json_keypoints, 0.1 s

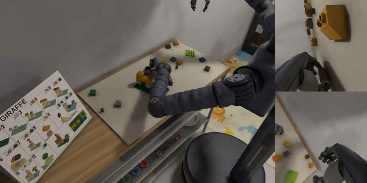R 569 -261 331, 0 0 -100, 91 42 0, 44, tips 15 17 124, 21 76 125, 4 76 125, -12 77 122, -28 79 109. L 644 102 24, 79 21 -57, -25 97 0, 24, tips 15 -19 124, 15 -74 126, 6 -43 74, -10 -40 66, -22 -39 60. Camera -72 937 889, 50 -51 -70, -71 -70 0
{"right": {"points": [568.6, -260.5, 450.6, 539.8, -274.2, 330.6, 597.8, -247.3, 330.6], "thumb": [14.6, 16.9, 124.3], "index": [21.0, 76.0, 125.2], "middle": [4.0, 75.8, 124.9], "ring": [-12.4, 77.3, 121.8], "little": [-27.6, 79.3, 109.5]}, "left": {"points": [549.0, 76.7, 93.4, 638.4, 123.1, 24.6, 649.6, 80.4, 24.4], "thumb": [15.3, -19.3, 124.4], "index": [15.5, -73.5, 125.6], "middle": [6.3, -43.5, 74.3], "ring": [-9.8, -40.3, 65.9], "little": [-21.6, -39.1, 59.9]}}

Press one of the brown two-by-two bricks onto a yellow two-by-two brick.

{"right": {"points": [568.6, -260.6, 450.6, 539.9, -274.3, 330.5, 597.7, -247.5, 330.6], "thumb": [14.5, 17.1, 123.8], "index": [21.0, 76.2, 125.2], "middle": [4.1, 76.0, 124.9], "ring": [-12.5, 77.1, 121.7], "little": [-27.6, 79.1, 109.5]}, "left": {"points": [549.0, 76.7, 93.5, 639.2, 120.1, 24.6, 648.8, 83.5, 24.5], "thumb": [15.3, -23.3, 124.4], "index": [15.5, -67.5, 125.7], "middle": [6.3, -43.8, 74.5], "ring": [-10.5, -40.3, 66.0], "little": [-21.3, -38.4, 59.9]}}
